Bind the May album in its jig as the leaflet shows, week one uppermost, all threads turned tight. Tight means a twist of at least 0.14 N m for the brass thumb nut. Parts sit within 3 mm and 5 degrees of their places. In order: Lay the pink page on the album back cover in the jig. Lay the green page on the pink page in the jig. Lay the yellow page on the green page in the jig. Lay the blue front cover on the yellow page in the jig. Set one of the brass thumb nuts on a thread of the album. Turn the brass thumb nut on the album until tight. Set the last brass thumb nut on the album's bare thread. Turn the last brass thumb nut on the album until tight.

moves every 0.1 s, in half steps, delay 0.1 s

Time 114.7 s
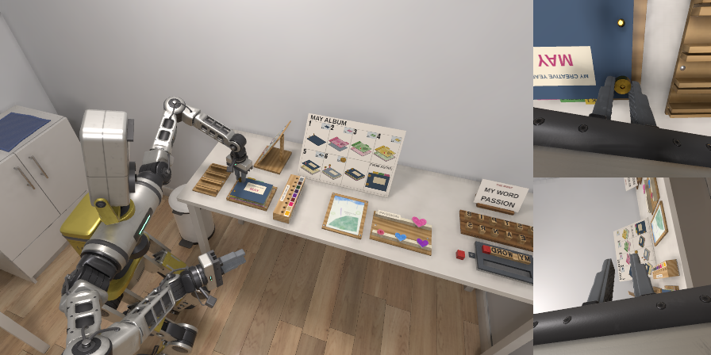C545 R478715380586507550500599486023e410673294 L465763508500600501417499556021e402682530

L500500497500548500500
L500500497499588502500
L500500500500604503500
L500500500499596502500
L501500498500560500500
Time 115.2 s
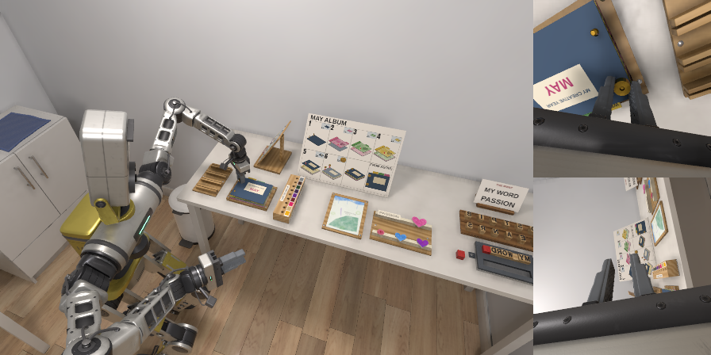C545 R478715380586507550500599486023e410673294 L465763508500600501456499590022e401684531

L501500498500522500500
hold
hold
L500500500500530500500
L500500500500554500500
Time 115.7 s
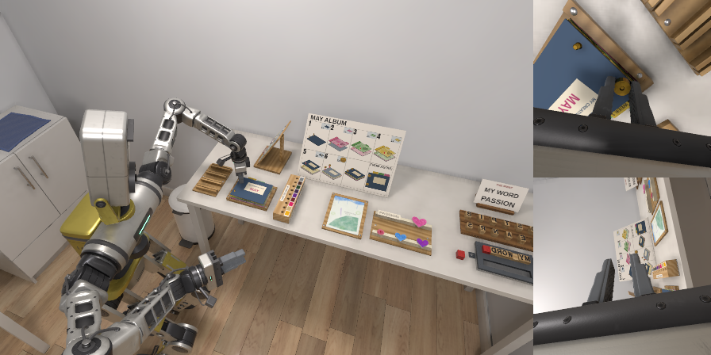C545 R478715380586507550500599486023e410673294 L465763508499600501481499598021e401684531

L500500500500540500500
L498500499500516500500
hold
hold
L498500499500502500526
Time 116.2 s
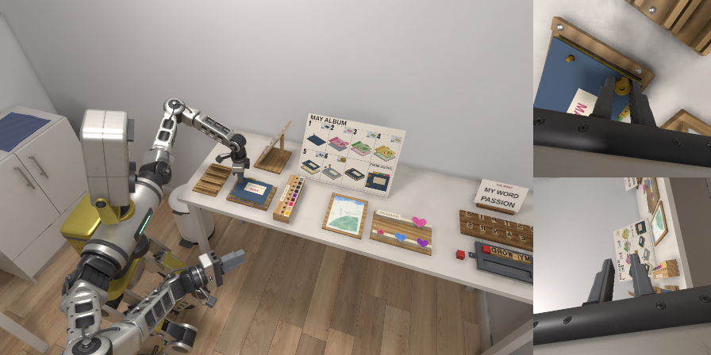C545 R478715380586507550500599486023e410673294 L465763508500600501506499600021e401684531

hold
L500500500
hold
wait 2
L500486503500488500500
L499470510500472500500
